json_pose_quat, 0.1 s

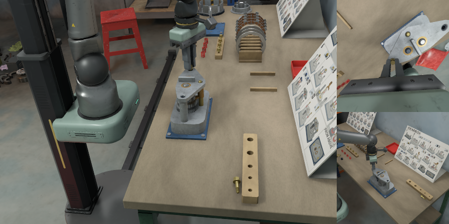R 389 -71 142, 0 0 -100, -50 -86 0, 12. Camera 550 -1071 638, -20 81 -55, 98 18 -9
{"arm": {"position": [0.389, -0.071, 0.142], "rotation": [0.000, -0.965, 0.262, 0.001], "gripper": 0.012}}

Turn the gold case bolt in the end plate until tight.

{"arm": {"position": [0.389, -0.072, 0.142], "rotation": [0.000, -0.877, 0.480, 0.001], "gripper": 0.000}}
